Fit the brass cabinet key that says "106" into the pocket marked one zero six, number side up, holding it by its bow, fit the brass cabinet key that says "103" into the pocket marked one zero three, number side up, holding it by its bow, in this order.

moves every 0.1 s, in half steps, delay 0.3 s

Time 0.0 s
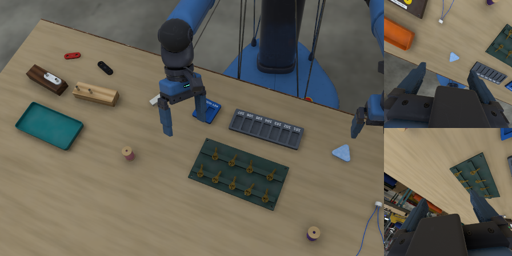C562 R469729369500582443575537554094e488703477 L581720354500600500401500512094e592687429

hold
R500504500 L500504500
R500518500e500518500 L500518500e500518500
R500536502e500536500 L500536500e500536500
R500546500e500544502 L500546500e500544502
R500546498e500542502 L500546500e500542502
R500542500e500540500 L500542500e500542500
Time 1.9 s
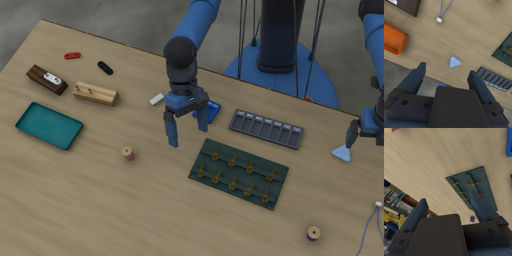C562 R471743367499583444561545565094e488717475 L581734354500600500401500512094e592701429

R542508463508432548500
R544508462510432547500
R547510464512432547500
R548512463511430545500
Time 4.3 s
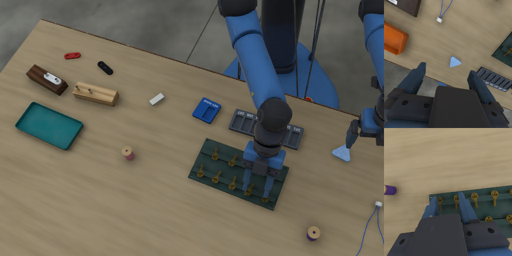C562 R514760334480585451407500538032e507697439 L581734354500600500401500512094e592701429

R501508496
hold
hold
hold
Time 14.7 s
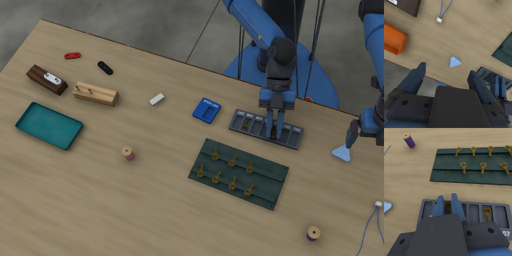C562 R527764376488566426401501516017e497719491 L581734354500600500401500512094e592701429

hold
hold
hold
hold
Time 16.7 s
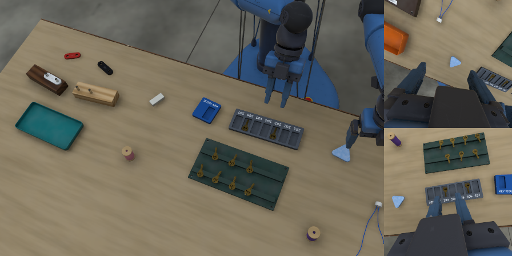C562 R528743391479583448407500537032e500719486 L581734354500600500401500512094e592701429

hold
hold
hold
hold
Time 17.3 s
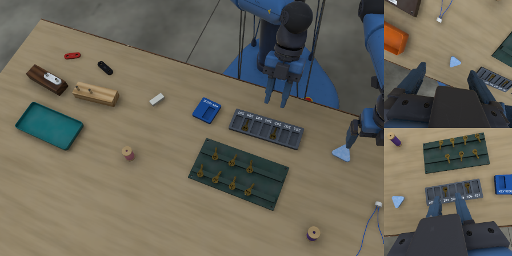C562 R528743391479583448407500537032e500719486 L581734354500600500401500512094e592701429

done
